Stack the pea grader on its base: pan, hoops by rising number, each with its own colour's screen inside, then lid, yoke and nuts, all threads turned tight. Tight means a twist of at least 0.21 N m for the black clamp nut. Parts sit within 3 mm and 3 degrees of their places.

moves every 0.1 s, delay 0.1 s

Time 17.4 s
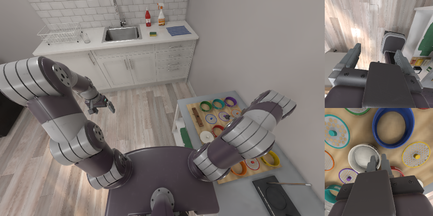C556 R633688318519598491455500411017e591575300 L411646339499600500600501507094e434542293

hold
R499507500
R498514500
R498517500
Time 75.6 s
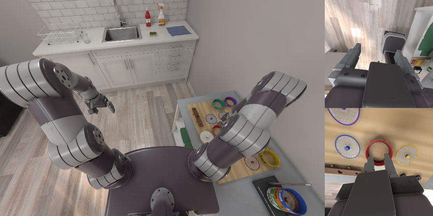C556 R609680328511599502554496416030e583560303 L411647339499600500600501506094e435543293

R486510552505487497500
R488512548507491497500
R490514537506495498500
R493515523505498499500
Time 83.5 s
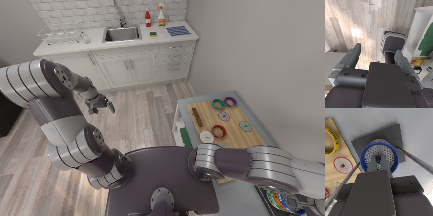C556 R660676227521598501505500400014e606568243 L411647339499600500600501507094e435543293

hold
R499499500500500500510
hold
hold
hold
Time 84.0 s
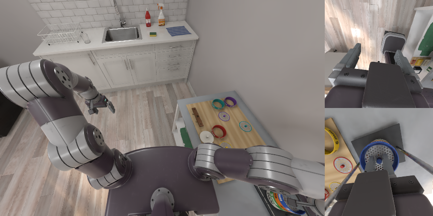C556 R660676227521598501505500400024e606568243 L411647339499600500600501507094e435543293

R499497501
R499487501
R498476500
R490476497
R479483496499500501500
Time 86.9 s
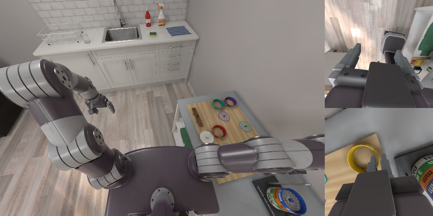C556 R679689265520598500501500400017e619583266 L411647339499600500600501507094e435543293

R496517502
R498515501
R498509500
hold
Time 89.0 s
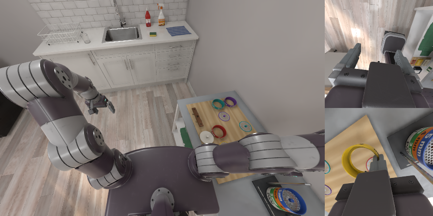C556 R657677262521598498485502401004e604562264 L411647339499600500600501507094e435543293

R450485484501513501500
R452485479501513501500e474475490 Le500501500
R458485472500513501500
R468486465499513501500
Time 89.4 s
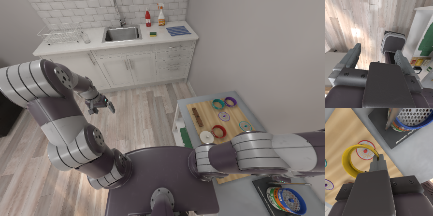C556 R639672256521598496468503405004e596554261 L411647339499600500600501507094e435544293

R484488458499513501500
R498490453498512501500
R508493449498512501500
R514493447499513501500
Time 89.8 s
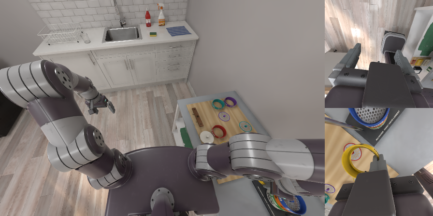C556 R631667240519598492452502413004e589550253 L411647339499600500600501506094e435544293

R520494452499511501500
R526496460498508500500
R533499474
R537501488
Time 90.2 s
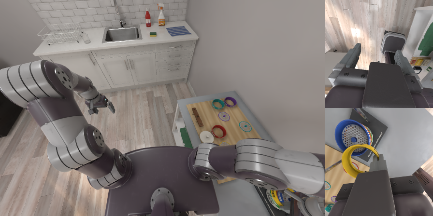C556 R639665220516598488439500421004e592553245 L411647339499600500600500506094e435544293

R532501498
R523501502500500499500
R512500502
hold
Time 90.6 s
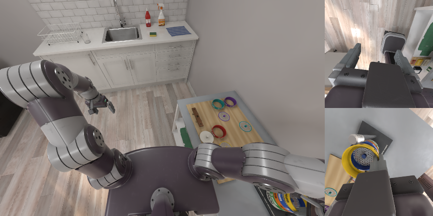C556 R651665217516598487438500422004e599559243 L411647339499600500600501507094e434544293

hold
hold
R499505500
R500510500
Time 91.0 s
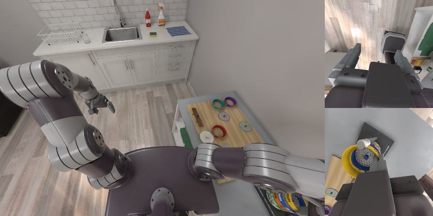C556 R653665218516598487438500422004e600559243 L411647339499600500600501507094e435544293

R500511500
R499509500
R499505500
hold
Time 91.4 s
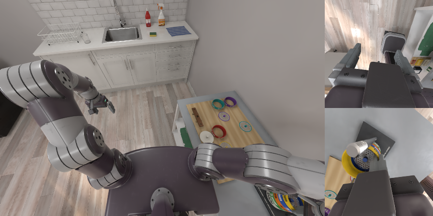C556 R653670218516598487438500422004e601562243 L411647339499600500600501507094e435544293

hold
R499499500500500500511
hold
R499498500
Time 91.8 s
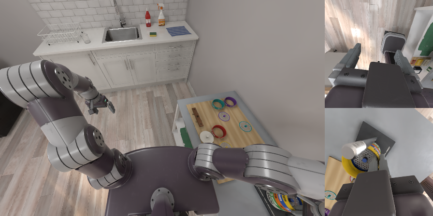C556 R653670218516598487438500422015e602562243 L411647339499600500600501507094e435544293

R499488500
R498479502
R495479509500499500500
R491486518500497500500
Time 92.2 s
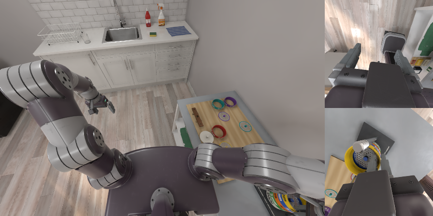C556 R652666218516598487438500422015e599559243 L411647339499600500600501507094e434544293

R486494528500491500500
R482501535500485501500
R481504537500482501500
R481504538500481501515
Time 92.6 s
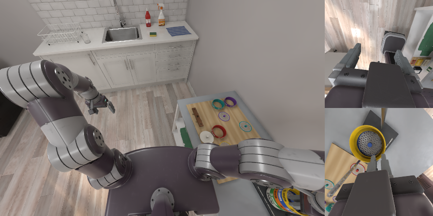C556 R647663229518598489448500415015e595554249 L411647339499600500600501507094e435544293

R481504537500482501500
R481504537500482501500
R482504537500481500500
R481505537501481500500
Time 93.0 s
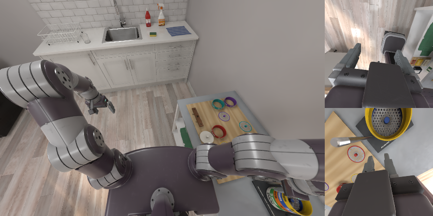C556 R639665246520598494476498403030e591550258 L411647339499600500600501507094e435544293

R481505537501481501500
R482504537500481501500
R482504537500481500500
R481504538501481500500
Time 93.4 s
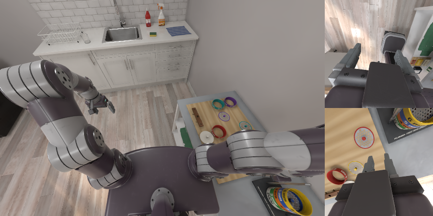C556 R632667260520598499501498400030e590549263 L411647339499600500600501506094e435544293

R481505538501481500500
R482505538501481500500
R482506537501481500500
R482508536501481501500
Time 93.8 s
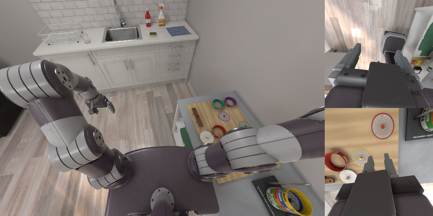C556 R624670276520598505529499404030e586550270 L411647339499600500600501507094e435544293

R483513534501481501500
R485519532502482500500
R488526525502484500500
R491531518501488500500
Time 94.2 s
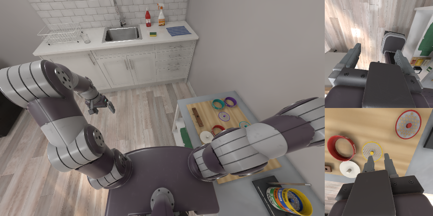C556 R617677292517598511556500417030e580560277 L411647339499600500600501507094e435544293

R495528509501493500500
R498521504
R500511500
hold
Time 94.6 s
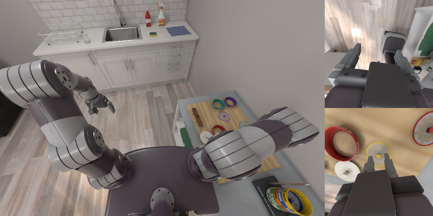C556 R615688295516598513563500422030e580568278 L411647339499600500600501506094e435544293

hold
R500499500
R499500500
R499504501
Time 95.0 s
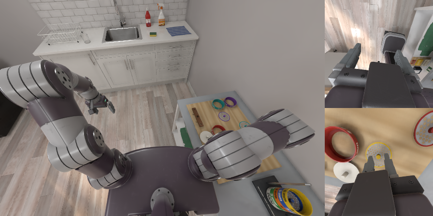C556 R615689295516598514563500422030e580569278 L411647339499600500600501507094e435544293

R498508501
R498514501
R499518501
R499517500
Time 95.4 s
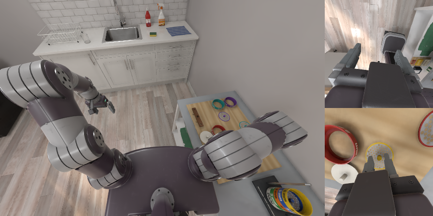C556 R615694296516598513563500422030e580573278 L411647339499600500600501506094e435544293

R499511500
R499505500
hold
R500499499
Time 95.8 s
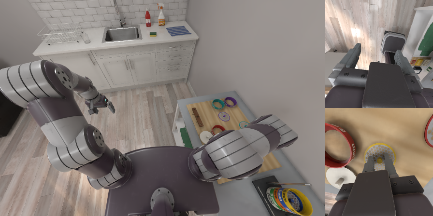C556 R614698296516598513563500422030e580578278 L411647339499600500600501507094e435544293

R500499499500500500470
hold
hold
hold
hold
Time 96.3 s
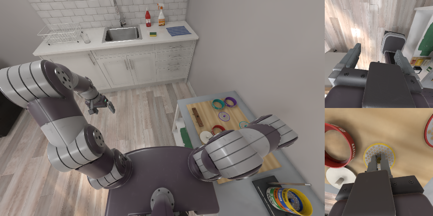C556 R614698296516598513563500422013e580578278 L411647339499600500600501507094e435544293

hold
R500492500
R501482498
R504470492
R507462484499502500500e505463494 Le500501500
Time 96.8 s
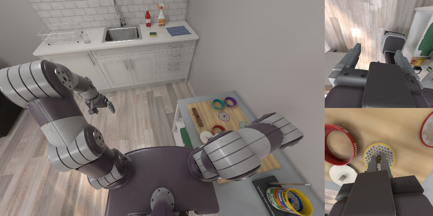C556 R615691295516598514563500422013e579572277 L411647339499600500600501507094e435544292

R512462473499505499500
R515468464499509500500
R518472458498511500500
R519475455498511500500
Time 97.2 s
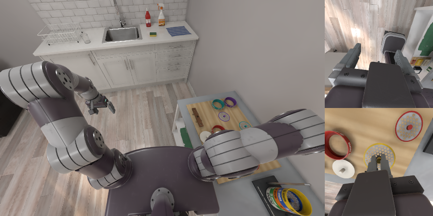C556 R620678284518598512556500417013e580561272 L411647339499600500600501506094e435544293

R520477453499512500500
R519478453499512500500
R519478453498512500500
R520478453498512500500
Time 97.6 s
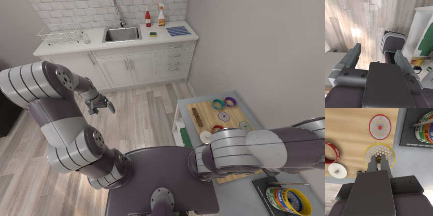C556 R628668265520598508541499409013e581553264 L411647339499600500600500507094e435544293

R521481452499512500500
R521484451499512499500
R521490450499512500500
R522495451499512500500
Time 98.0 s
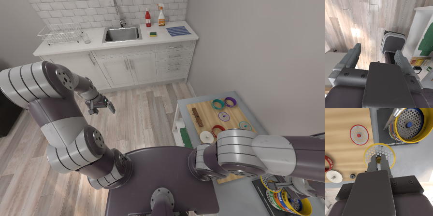C556 R636660245521598503525498403013e582551256 L411647339499600500600500506094e435544293

R527499456500511500500
R533501463500510500500
R538503477501509499500
R539504490501507499500
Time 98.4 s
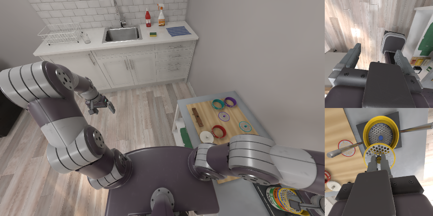C556 R649660228520598501510499401013e590555247 L411647339500600500600500506094e435544293

R532503499
R522502503500502499500
R511500503
hold
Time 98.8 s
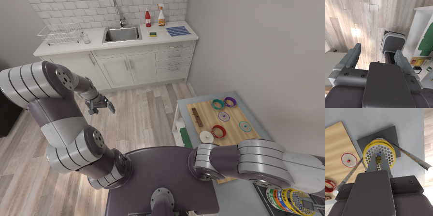C556 R660661227521598501505500400013e598562246 L411647339499600500600501507094e434544293

hold
hold
R498504499e499506499 Le502505496
R497509499
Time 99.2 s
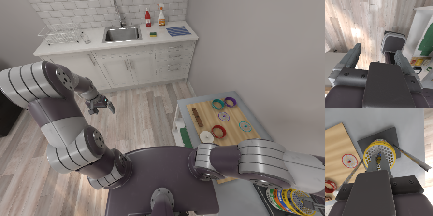C556 R661661227521598501505500400013e599562246 L411646339499600500600501507094e435544292

R498513499
R499515500
R499516500
R499511500
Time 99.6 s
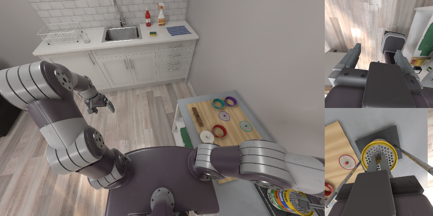C556 R660666227521598501505500400013e600564245 L411645339499600500600501507094e435544292

R499506500
hold
hold
R499499500500500500511
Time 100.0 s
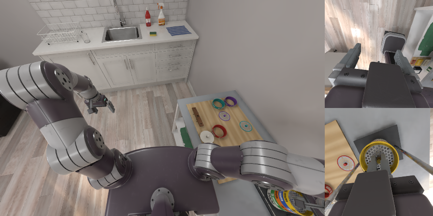C556 R660668227521598501505500400013e601566245 L411645339499600500600501507094e435544292

hold
hold
hold
R500492500
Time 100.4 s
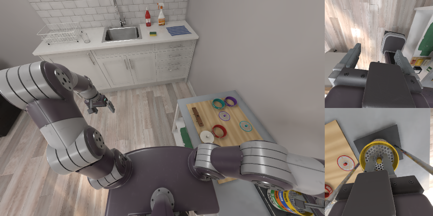C556 R660668227521598501505500400024e601566245 L411645339499600500600501507094e435544292

R500481500
R494476501
R483480502
R470487505
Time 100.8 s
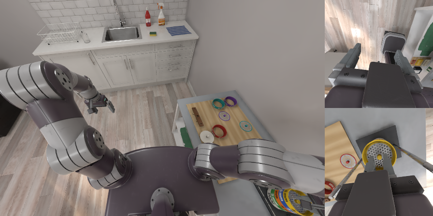C556 R659661227521598501505500400024e598562246 L411645339499600500600501507094e435544292

R456494510
R454500520500499500500
R460503532500498500500
R473506543500497500493
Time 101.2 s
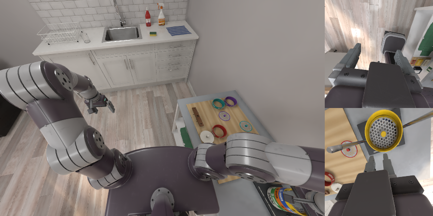C556 R642659234522598501505500400024e588554249 L411645339499600501600501507094e436544292

R486508552500495499500
R498508556501494498500
R505508557501494498500
R508508557501494498500
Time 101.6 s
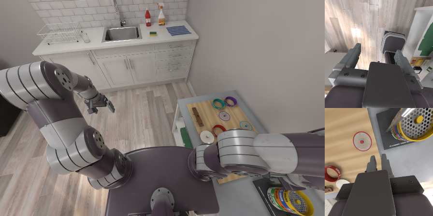C556 R638663255524597502512499401017e584551258 L411645339499600500600501506094e435544292

R510508557502494497500
R510508558502494497500
R509508558502494497500
R509508559503494497500
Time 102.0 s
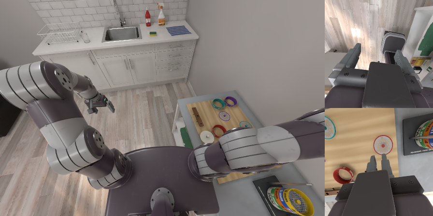C556 R642666279527596505521499402017e588553269 L411645339499600500600501506094e435544292

R510508559504494497500
R509508560504493497500
R508508559504493498500
R508508559504494498500
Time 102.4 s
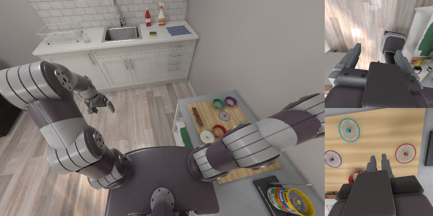C556 R647670303530595511529502404017e592558281 L411645339499600500600501506094e435544292

R509507559504494497500
R509508559503494497500
R509508558502494496500
R508508557501494496500
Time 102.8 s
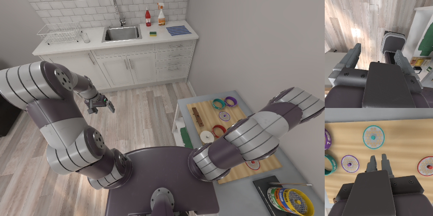C556 R652674327532593517537504407017e595566293 L411645339499600500600501507094e435544291

R508507557501494496500
R508507557501494495500
R509508556501494495500
R509508556502495495500
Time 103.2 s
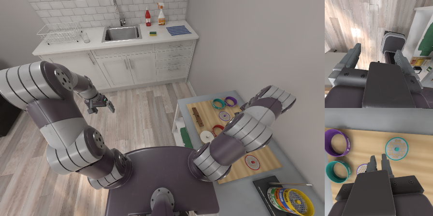C556 R656677351536591519545501411017e596576306 L411645339499600500600501506094e435544291

R509508555502495496500
R508509553501495496500
R507511549501496497500
R506513539502498498500
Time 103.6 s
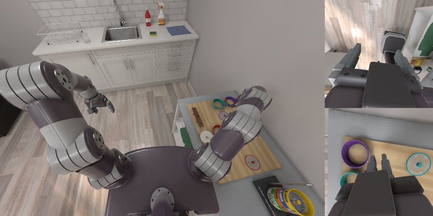C556 R661682377540589522551499414017e597596320 L411645339499600500600501506094e435544291

R503514523
R501510511
R500504503
R499500500
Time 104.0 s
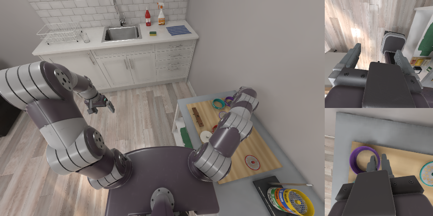C556 R662686383540589524552499414017e597605323 L411645339499600500600501507094e435543291

hold
hold
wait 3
R499498498
hold
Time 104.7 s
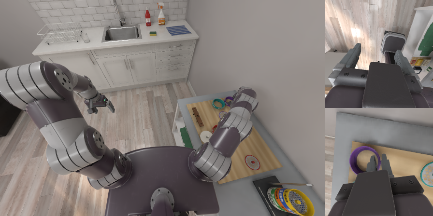C556 R662686384540588524552500415017e597606323 L411645339499600500600501507094e435544291

hold
hold
R499506499
R499514500
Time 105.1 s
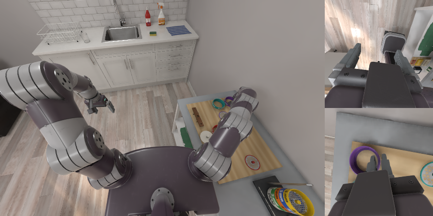C556 R662686383540588524552500415017e597605323 L411645339499600500600501507094e435544291

R499517500
R499515500
R499508499
hold
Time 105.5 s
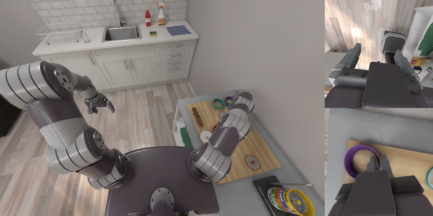C556 R662694384540588524552500415017e597612323 L411645339499600500600501507094e435544291

hold
R499499499500500500483
hold
hold
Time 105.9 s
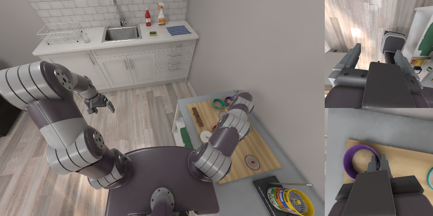C556 R662694384540588524552500415005e597612323 L411645339499600500600501507094e435543291

hold
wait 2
R499490499
R499481497
R498470489
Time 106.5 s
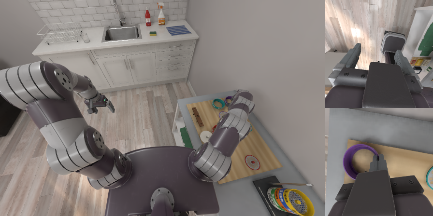C556 R662692384540588524552500415005e597611323 L411645339499600500600501507094e435544291

R495465479500501500500
R492469464500504501500
R489477451500506501500
R487484445500508502500
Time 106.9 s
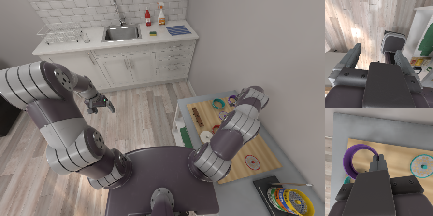C556 R659679370541588523548500412005e595588316 L411645339499600500600501507094e435544291

R487488444499511504500
R487489443498512505500
R487489443498512505500
R487488441498513506500
